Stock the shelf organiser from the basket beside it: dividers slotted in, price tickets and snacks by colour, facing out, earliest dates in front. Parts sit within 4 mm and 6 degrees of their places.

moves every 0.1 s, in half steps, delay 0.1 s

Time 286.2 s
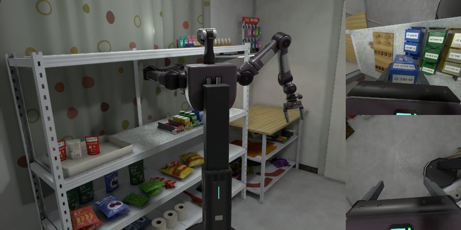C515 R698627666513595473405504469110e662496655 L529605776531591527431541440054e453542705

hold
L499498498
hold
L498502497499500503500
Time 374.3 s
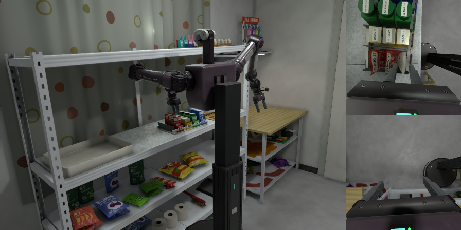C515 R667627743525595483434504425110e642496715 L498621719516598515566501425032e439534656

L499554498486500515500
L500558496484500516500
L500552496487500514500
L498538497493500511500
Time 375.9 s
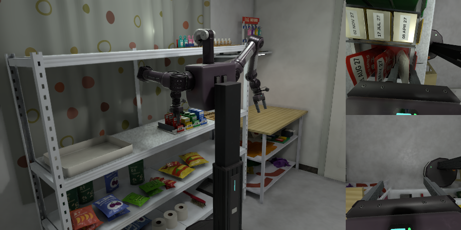C515 R667627743525595483434504425110e642496715 L498638719499600500566500425025e450538672

hold
L498500497500500500497
L499498498
L501498497500500500497
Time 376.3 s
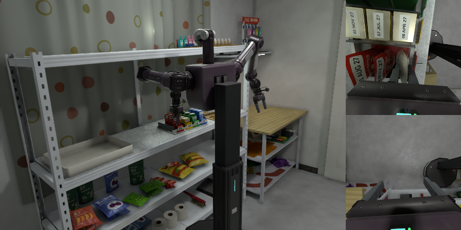C515 R667627743525595483434504425110e642496715 L498638719500600500566500425019e449538672

hold
L500498496500500500497
hold
L499500498500500500497
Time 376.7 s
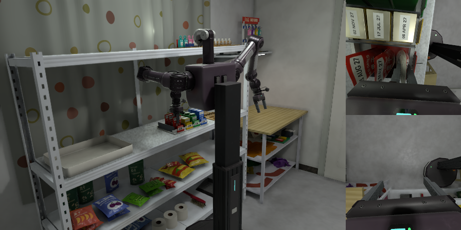C515 R667627743525595483434504425110e642496715 L498638719500600500566500425014e449538672

hold
hold
L500498496
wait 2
L499498498499500498500
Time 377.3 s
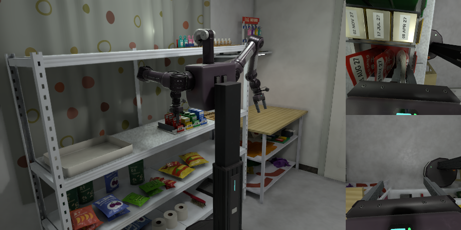C515 R667627743525595483434504425110e642496715 L498638719500600500566500425012e450538672

L499496498495500496500
L497496499494500494500
L497496499493500492500
L497496499491500492500
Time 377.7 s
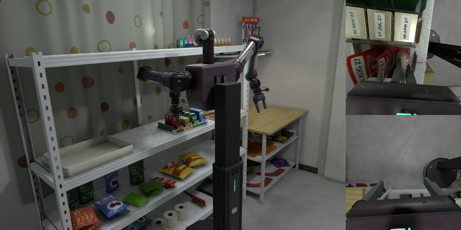C515 R667627743525595483434504425110e642496715 L498638719503600496566495425012e449539672

L498496501491500492500
L498498501493500492500
L497498499495500496500
hold
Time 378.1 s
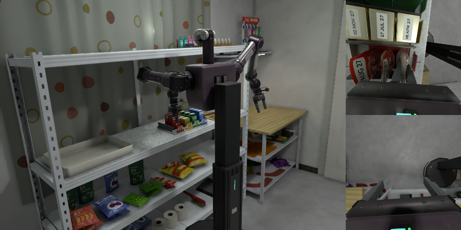C515 R667627743525595483434504425110e642496715 L497637720509599490565487425012e450540672

L501498497499500498500
hold
hold
L498500497
L496502498
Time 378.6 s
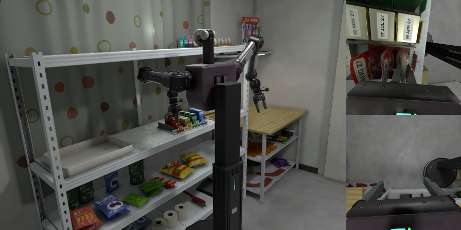C515 R667627743525595483434504425110e642496715 L497637720510599489565485425012e450540672

L499504498
L501504497
hold
L498500497
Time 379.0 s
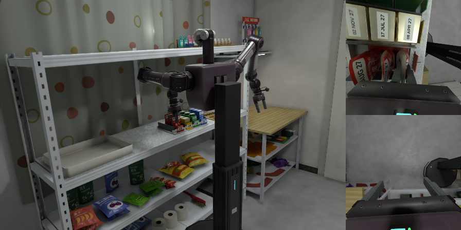C515 R667627743525595483434504425110e642496715 L497638720510599489565485425012e450540673

hold
hold
L501500497500500500520
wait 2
L498500497
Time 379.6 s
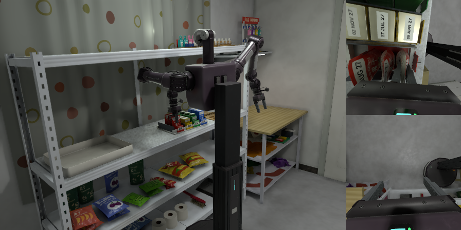C515 R667627743525595483434504425110e642496715 L497638720510599489565485425012e450540673

hold
hold
hold
hold
L501490497504500500500
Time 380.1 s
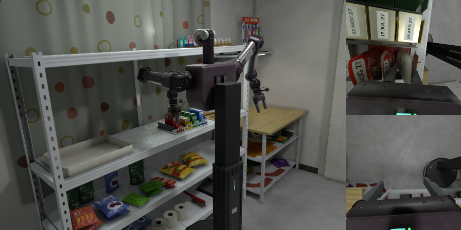C515 R667627743525595483434504425110e642496715 L497639720510599489565485425032e450541673

L501478497508500498500
L500464496513500495500
L499454494520500491500
L500448493524500489500
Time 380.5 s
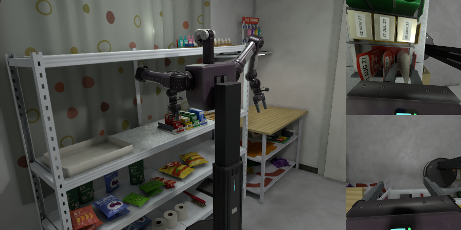C515 R667627743525595483434504425110e642496715 L497633720512599497565489424032e447539669

L501446495524498486500e463484440
L506444494524498486500
L514446492524498489500
L544460484517498490500
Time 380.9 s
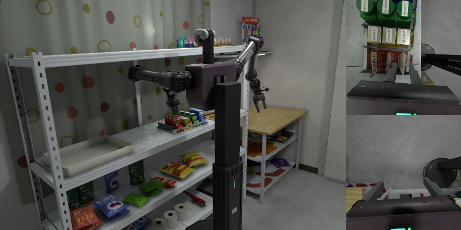C515 R667627743525595483434504425110e642496715 L498621719522596516565498424032e438535655

L576476475510498494500
L591490470502500496500
L596498470498502497500e528498553
L595500468494502494500e535496556
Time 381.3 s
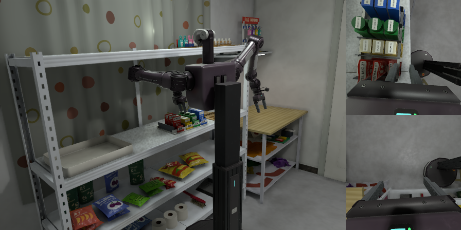C515 R667627743525595483434504425110e642496716 L514616714526594521565499424032e438536655

L594498467492502493500
L586498469490502494500
L574498471490502494500
L553500479493500495500
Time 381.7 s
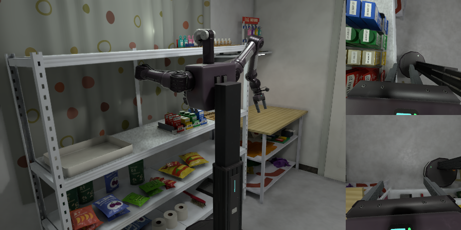C515 R667627743525595483434504425110e642496715 L535616708530594515564492424032e446536668

L531500486496500498500
L512498493
hold
hold
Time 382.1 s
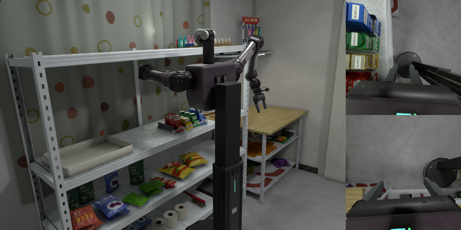C515 R667627743525595483434504425110e641496715 L541616706531594512564489424032e451537673

L500500496
hold
hold
hold
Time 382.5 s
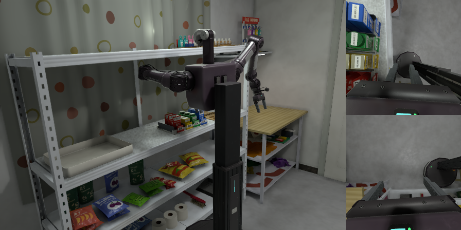C515 R667627743525595483434504425110e641496715 L541616706531594512564489424032e451537673

hold
hold
hold
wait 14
L487498501
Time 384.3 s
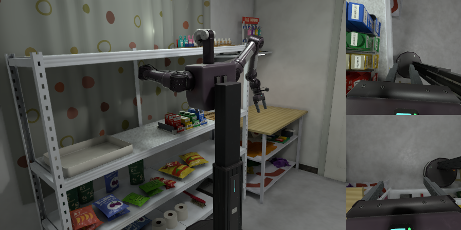C515 R667627743525595483434504425110e641496715 L541616706531594512564489424032e451537673

L471500505501500502500
L445502513506500506500
L420504521510498506500
L403504524511498507500e458492443
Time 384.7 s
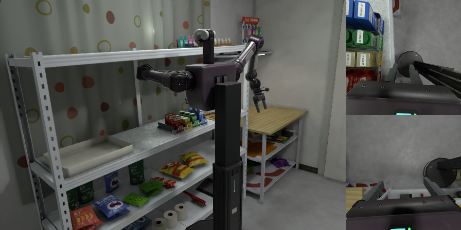C515 R667627743525595483434504425110e642496715 L534617708529595514564491424032e447536669

L397506525508498509500e465490447
L396504528504498507500e470490448
L402506526500500504500
L420522521493500508500
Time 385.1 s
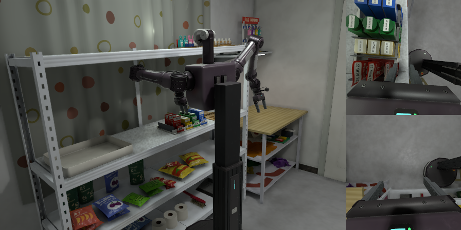C515 R667627743525595483434504425110e642496715 L512618715524595520565499424032e439535656

L440538516487500514500
L470552508482500517500
L493558500479500519500
L501554497481500520500
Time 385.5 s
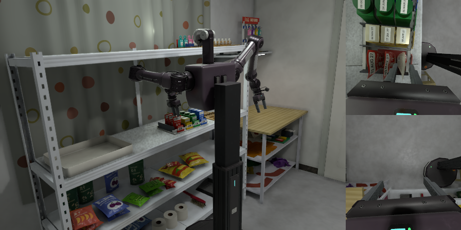C515 R667627743525595483434504425110e642497715 L498626719516598511565498424032e440536659

L501546497487500517500
L497534495490500510500
L495522496492500507500
L497512495
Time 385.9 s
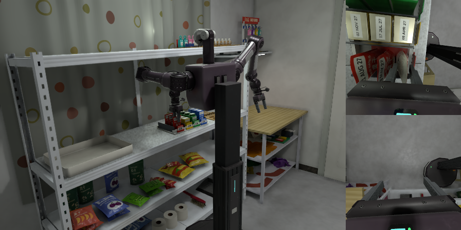C515 R668628743525595483434503425110e642496715 L498637719504600499565497424032e448539670

hold
hold
hold
hold
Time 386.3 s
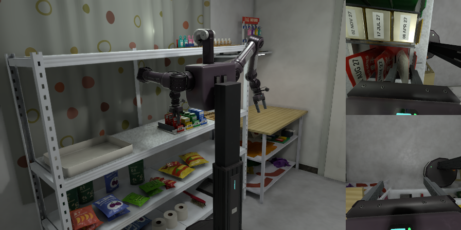C515 R667627743525595483434504425110e642496715 L498638719502600497565496424032e449540672

L499498498500500500497
L499498498500500500496
hold
hold
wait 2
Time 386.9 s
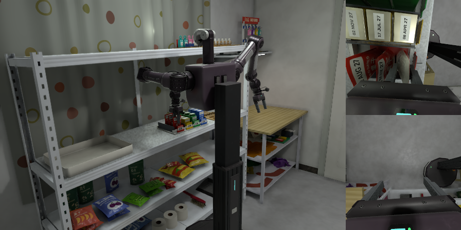C515 R667627743525595483434504425110e642496715 L498638719502600497565496424032e449540672

hold
L500500496500500500497
hold
L500498496500500500497
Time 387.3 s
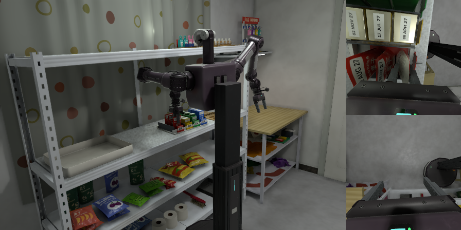C515 R667627743525595483434504425110e642496715 L498638719502600497565496424025e449540672

hold
L499498498502500499497
hold
L500500496500500500497
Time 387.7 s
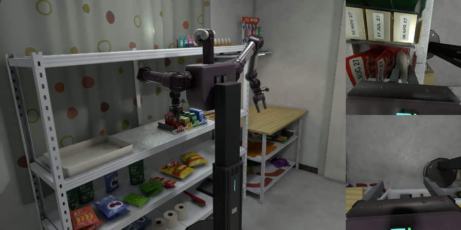C515 R667627743525595483434504425110e642496715 L498638719503600497565496424019e449540672

hold
L499498498500500500497
L499498498
L500498496500500500497
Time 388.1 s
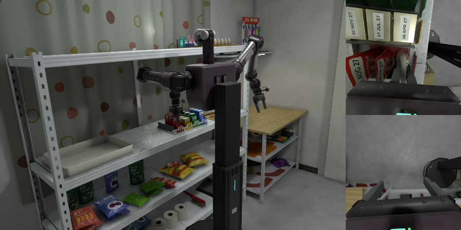C515 R667627743525595483434504425110e642496715 L498638719503600497565496424014e449540672

L500500496
hold
hold
hold
L499496498499500498500e504490502
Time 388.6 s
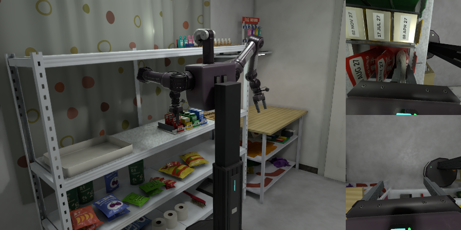C515 R667627743525595483434504425110e642496715 L498638719503600497565496424012e449540672

L497494502494500494500e505492504
L493494504491500492500
L491496505488500491500
L495498503492500493500
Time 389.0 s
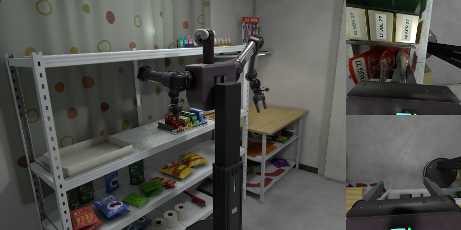C515 R667627743525595483434504425110e642496715 L497637720506600493565490425012e450539672

hold
L500498496
hold
hold
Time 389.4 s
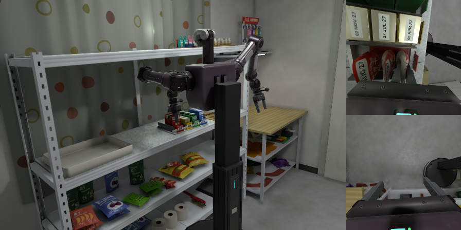C515 R667627743525595483434504425110e642496715 L497637721509599489565485425012e450539673

hold
L499504498
L499508498
hold
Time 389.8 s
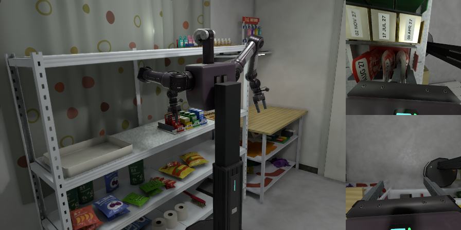C515 R667627743525595483434504425110e642496715 L497638721509599489565486425012e450540673

hold
hold
L500500496500500500517
hold
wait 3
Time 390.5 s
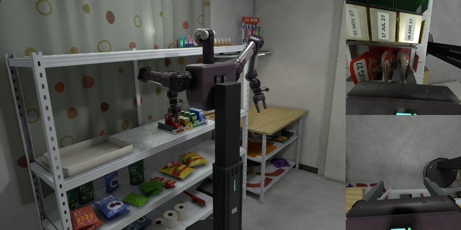C515 R667627743525595483434504425110e642496715 L497639721509599489565485425012e450540673

hold
hold
hold
L498490497503500498500
L498478497508500498500
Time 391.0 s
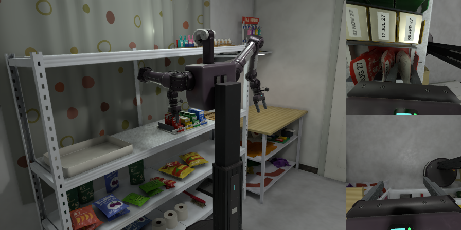C515 R667627743525595483434504425110e642496715 L497639721509599489565485425029e450540673

L500464496513500495500
L501454495519500489500
L500446496523498487500
L501444495525498488500
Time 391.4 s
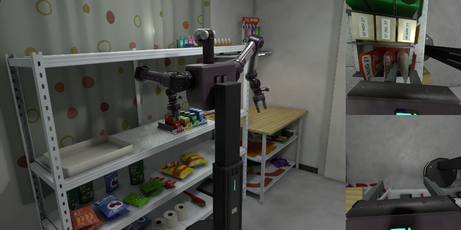C515 R667627743525595483434504425110e642496715 L497632721514599499564490424029e444538666

L506444494525498488500
L517446493523498487500
L547460485517498490500e490492475
L576478475510498494500
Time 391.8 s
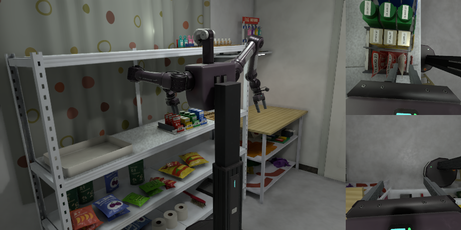C515 R667627743525595483434504425110e642496715 L498619720523596517565498424029e436536652

L590490469502500496500
L597496467498502497500
L597500467493502495500
L594500467490502494500e540502562
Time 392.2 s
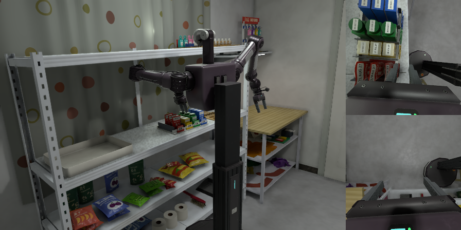C515 R667627743525595483434504425110e642497715 L517616714526594521565499424029e440536658

L585498467490502494500e542500557
L574498471492502493500e539504547
L553500479493502495500
L531498486
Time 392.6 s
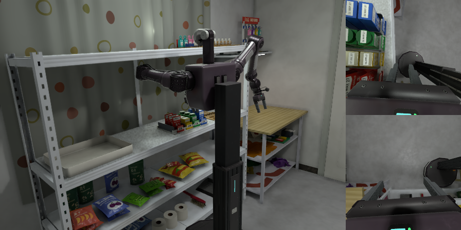C515 R667627743525595483434504425110e642496715 L537616708531594513564490424029e448536670

L514498492
hold
hold
hold
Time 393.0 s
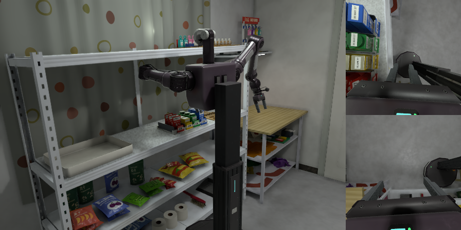C515 R667627743525595483434504425110e642496715 L541616707531594512563488424029e451537673

hold
hold
hold
hold
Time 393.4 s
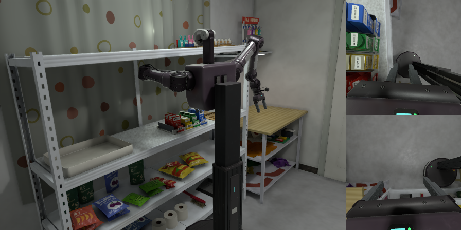C515 R667627743525595483434504425110e642496715 L541616707532594512563488424029e451537673

hold
hold
hold
hold
